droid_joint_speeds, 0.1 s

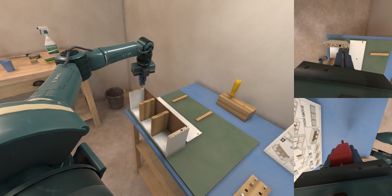R joints 81 58 -71 101 -93 101 -48, 462 -299 1014, 0 1 -100, -100 0 0, 42. L joints 91 60 -91 66 -101 88 72, 540 513 991, 8 19 -98, 91 -42 -1, 6. Torso joints 411. Base. Head 43 36. Camera 93 60 1354, 59 55 -59, 68 -73 0

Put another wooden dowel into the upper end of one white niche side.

[0.00, 0.00, 0.00, 0.00, 0.00, 0.00, -0.01, 0.71, -0.02, 0.07, 0.00, 0.06, -0.02, -0.06, 0.03, 1.00, 0.000, 0.000, 0.000, 0.00, 0.00, 0.00]
